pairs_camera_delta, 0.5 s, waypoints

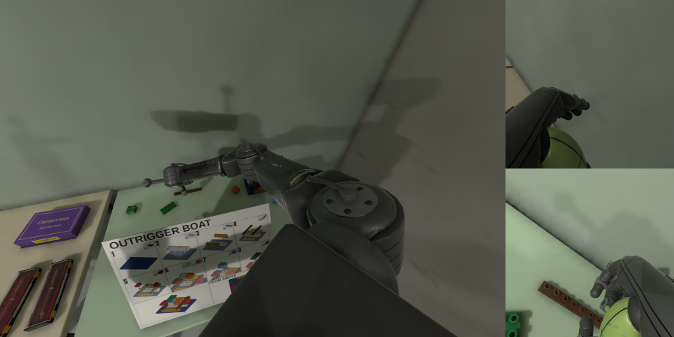R -308 92 808, 0 69 72, -25 -70 67, 15, tips 17 26 106, 17 68 108, 6 43 74, -10 40 66, -21 39 59. L -527 -16 199, 23 -39 89, 97 15 -19, 96, tips 15 12 123, 21 -106 124, 4 -106 125, -13 -107 122, -28 -104 102. Base. Head -50 46. Camera 689, 0 -69 -72

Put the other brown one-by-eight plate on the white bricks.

R: position x=-2 y=+27 z=+41 rotation rx=+0.3 ry=+0.3 rz=+0.1 grip=-1 thumb thumb_x=+0 thumb_y=+0 thumb_z=+0 index index_x=+0 index_y=+0 index_z=+0 middle middle_x=+0 middle_y=+0 middle_z=-1 ring ring_x=+0 ring_y=+0 ring_z=+0 little little_x=+0 little_y=+0 little_z=+0 | L: position x=+0 y=+0 z=+0
